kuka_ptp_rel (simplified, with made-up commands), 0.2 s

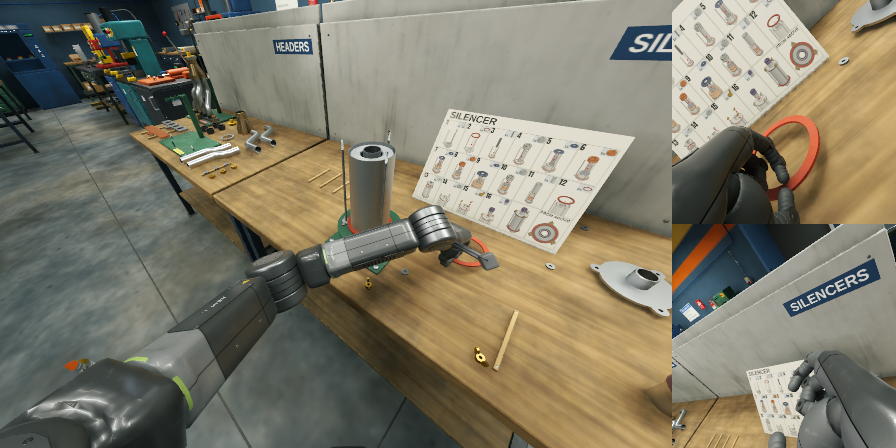R joints 148 68 -113 88 125 -40 60, 591 -311 449, 32 88 -35, 94 -34 0, 29, tips 16 16 107, 16 77 108, 6 44 74, -10 40 66, -21 39 59. L joints 72 10 -64 79 34 -65 36, 629 -62 23, 12 -6 -99, -88 45 -14, 0, tips 18 -35 106, 21 -55 109, 7 -45 62, -10 -42 57, -21 -39 54. Torso joints 176. Base. Head 23 32. Camera 164 32 505, 68 33 -66, 38 -92 -7

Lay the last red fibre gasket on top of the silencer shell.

R: GRIP(28.8)
L: PTP_REL {A1 0.00, A2 0.03, A3 0.05, A4 0.17, A5 -0.02, A6 -0.15, A7 0.04}
L: GRIP(0.0)
